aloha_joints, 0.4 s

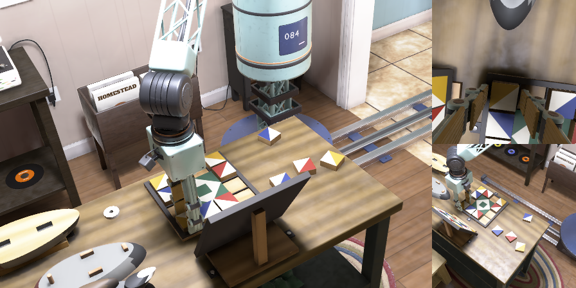R joints 47 63 66 0 50 44, 705 -725 42, 0 0 -100, -100 1 0, 60. Torso joints 146. Camera 1565 -1041 944, -71 34 -61, 49 87 -9
[0.821, 1.105, 1.159, 0.000, 0.879, 0.759, 0.34, 0.146]

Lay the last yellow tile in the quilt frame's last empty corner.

[0.821, 1.094, 1.163, 0.000, 0.884, 0.760, 0.34, 0.147]
